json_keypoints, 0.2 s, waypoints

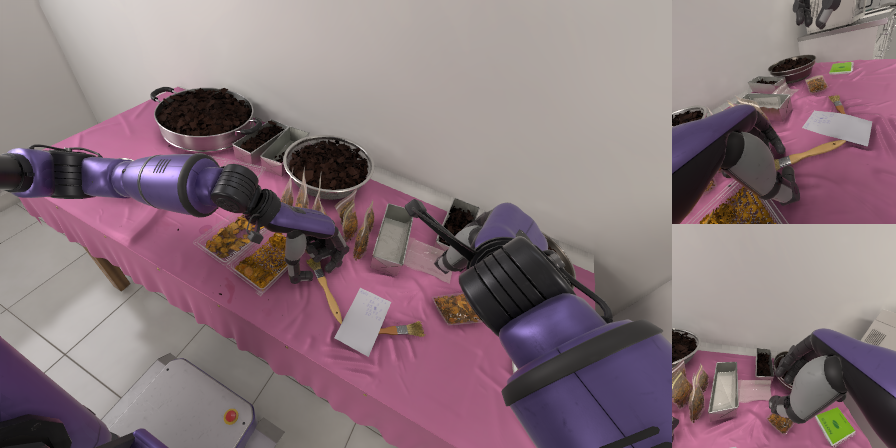R 672 -501 262, 32 24 -91, 89 -41 21, 44, tips 26 47 218, 41 117 220, 10 117 219, -18 70 115, -38 69 104. L 624 -217 7, -16 -31 -94, -82 56 -4, 17, tips 30 -51 195, 29 -113 198, 11 -76 130, -17 -71 115, -37 -68 104. Camera 169 -429 779, 62 25 -74, 47 -87 10
{"right": {"points": [633.5, -530.3, 371.3, 644.1, -488.0, 255.0, 700.7, -514.1, 268.1], "thumb": [26.2, 47.0, 217.9], "index": [41.4, 117.2, 219.9], "middle": [10.5, 116.6, 219.2], "ring": [-17.6, 69.9, 115.3], "little": [-37.6, 68.5, 104.3]}, "left": {"points": [643.5, -179.8, 119.2, 609.0, -206.5, 5.9, 639.5, -227.3, 7.5], "thumb": [29.6, -51.2, 195.4], "index": [29.4, -113.0, 198.1], "middle": [11.0, -75.6, 129.6], "ring": [-17.5, -70.7, 115.5], "little": [-37.3, -68.3, 104.4]}}

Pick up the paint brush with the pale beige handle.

{"right": {"points": [633.3, -530.0, 371.3, 643.7, -487.7, 255.0, 700.6, -513.9, 268.1], "thumb": [25.8, 46.1, 217.8], "ring": [-17.0, 69.6, 114.8], "little": [-36.6, 69.1, 103.4]}, "left": {"points": [642.8, -178.6, 115.2, 609.0, -206.1, 1.8, 640.1, -226.8, 3.7], "thumb": [29.7, -51.2, 195.4], "index": [30.2, -113.1, 198.3], "middle": [11.0, -75.9, 130.0], "ring": [-17.6, -70.9, 115.9], "little": [-36.7, -68.4, 104.4]}}
